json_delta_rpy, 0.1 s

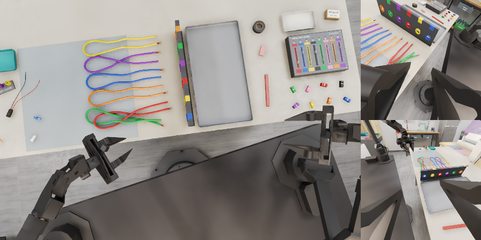R 215 -344 251, 36 82 -44, 93 -27 26, 66. L 324 111 141, 16 -75 -64, -97 -23 2, 37. Camera 290 -56 982, 7 -2 -100, -31 -95 0

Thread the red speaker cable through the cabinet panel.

{"left": {"position": {"x": 16.0, "y": -11.4, "z": -9.5}, "rotation": {"roll": 2.3, "pitch": -0.1, "yaw": -2.8}, "grip": 0.49}}
